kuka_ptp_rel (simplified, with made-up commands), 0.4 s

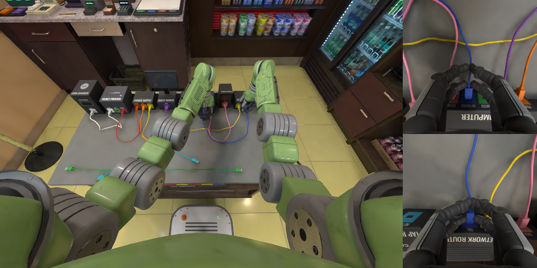R joints 7 40 37 19 144 115 40, 671 -263 42, 3 3 -100, -9 100 3, 0, tips 19 -2 146, 18 7 147, -18 13 145, -18 -13 145. L joints -21 44 26 28 136 128 66, 615 -15 43, -8 0 -100, -1 100 0, 0, tips 18 4 148, 18 -9 148, -18 -12 146, -18 9 147. Torso joints 658. Base. Head 0 58. Camera 99 -2 678, 53 0 -85, 0 -100 0

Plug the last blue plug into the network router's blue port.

R: PTP_REL {A1 -0.01, A2 0.26, A3 -0.31, A4 -0.08, A5 0.07, A6 -0.15, A7 0.09}
L: PTP_REL {A1 0.32, A2 3.59, A3 -3.24, A4 -1.52, A5 1.14, A6 -1.84, A7 0.80}
L: GRIP(0.1)
L: SET_thumb({thumb_x 0.0, thumb_y -16.6, thumb_z -9.4})
L: SET_index({index_x 0.0, index_y 20.8, index_z -14.0})
L: SET_middle({middle_x 0.0, middle_y 23.0, middle_z -11.2})
L: SET_ring({ring_x 0.0, ring_y -23.1, ring_z -12.1})
SET_base({forward -0.3, left 0.0, turn_left 0.00})
